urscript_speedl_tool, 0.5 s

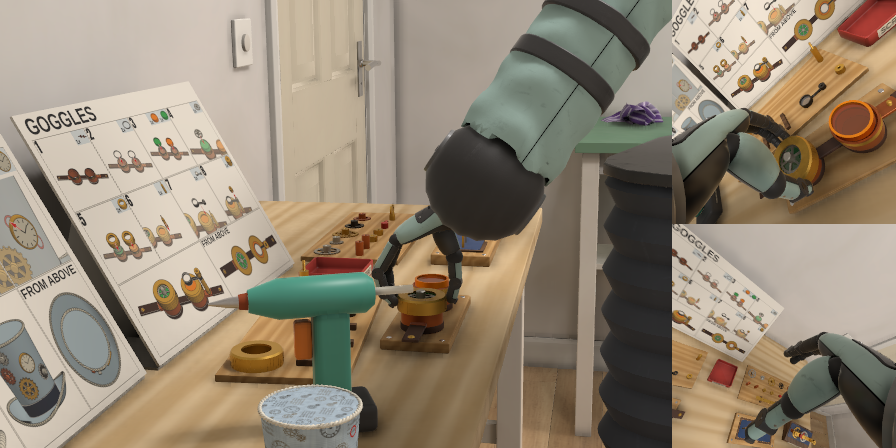R 129 -33 1239, 0 100 0, -81 0 58, 81, tips 13 -10 103, 18 89 104, 3 90 105. L 86 323 1059, 1 100 0, 100 -1 -8, 52, tips 13 -7 104, 20 -71 105, 5 -71 105. Camera 374, -1 22 98, 100 3 0

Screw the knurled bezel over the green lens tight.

speedl(in_tool([0.000, 0.000, 0.000, 0.00, 0.00, 0.00]), a=5) # right
rq_move(0) # right
set_thumb([0.000, 0.000, 0.000]) # right
set_index([0.000, 0.000, 0.000]) # right
set_middle([0.000, 0.000, 0.000]) # right
speedl(in_tool([0.002, 0.000, 0.001, 0.00, 0.01, 0.92]), a=5) # left
rq_move(146) # left
set_thumb([0.000, -0.020, -0.002]) # left
set_index([0.001, 0.007, 0.000]) # left
set_middle([0.000, 0.005, -0.002]) # left
